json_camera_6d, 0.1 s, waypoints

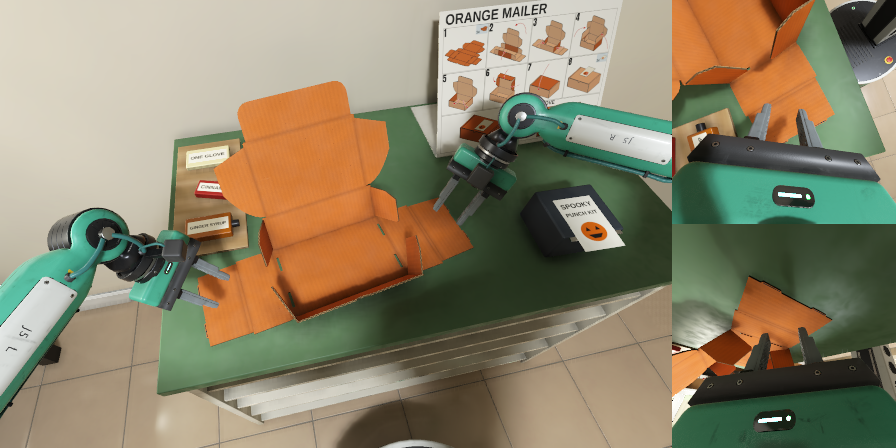R 225 -25 691, -41 75 52, 84 54 -11, 42. L -206 111 602, 53 45 72, -28 89 -35, 38. Base. Camera 612, -1 -56 -83
{"right": {"position": [0.225, -0.025, 0.691], "rotation": [0.363, -0.388, 0.848, 0.836, 0.537, -0.112], "gripper": 0.042}, "left": {"position": [-0.206, 0.111, 0.602], "rotation": [0.800, 0.011, -0.600, -0.277, 0.894, -0.352], "gripper": 0.038}, "base": [0.000, 0.000, 0.000]}

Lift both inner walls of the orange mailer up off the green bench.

{"right": {"position": [0.240, -0.029, 0.694], "rotation": [0.160, -0.590, 0.791, 0.949, 0.314, 0.042], "gripper": 0.028}, "left": {"position": [-0.226, 0.120, 0.596], "rotation": [0.744, 0.295, -0.600, -0.541, 0.792, -0.281], "gripper": 0.025}, "base": [0.000, 0.000, 0.000]}
